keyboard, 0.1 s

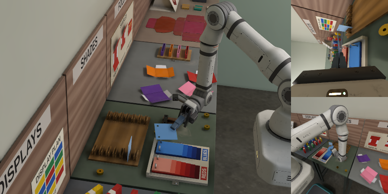R 163 973 1415, -57 21 -79, -10 94 32, 2. Base. Camera 1067, 3 51 86, 100 -5 0

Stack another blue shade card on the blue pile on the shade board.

> d3 f2 s5 k3 e2 l2 x2
